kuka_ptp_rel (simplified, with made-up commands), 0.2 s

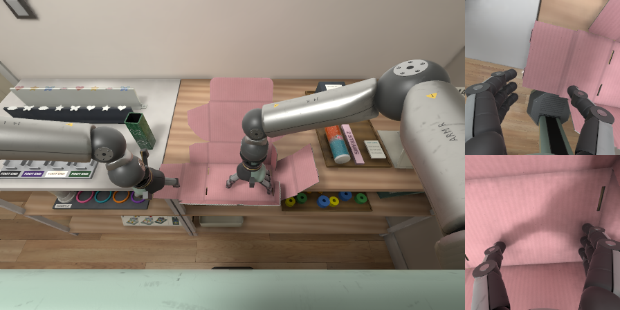R joints 86 15 -119 97 -61 -7 -98, 454 -58 877, 0 0 -100, -1 -100 0, 126, tips 0 -73 145, 23 71 146, 0 71 146, -23 71 146. L joints 92 52 -125 126 -54 -33 -106, 428 241 919, 28 -1 -96, 14 -99 5, 85, tips 0 52 145, 23 -50 147, 0 -51 147, -23 -50 147. Torso joints 849. Base. Head 0 56. Camera 122 1 1564, 56 0 -83, 0 -100 0

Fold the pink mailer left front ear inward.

R: PTP_REL {A1 -0.19, A2 -0.02, A3 -0.10, A4 -0.20, A5 0.19, A6 -0.08, A7 -0.17}
R: GRIP(112.4)
R: SET_index({index_x 0.0, index_y -0.4, index_z 0.9})
L: PTP_REL {A1 -9.33, A2 5.41, A3 0.96, A4 6.89, A5 4.99, A6 -15.44, A7 -1.25}
L: GRIP(85.8)
SET_torso({t1 1.8})
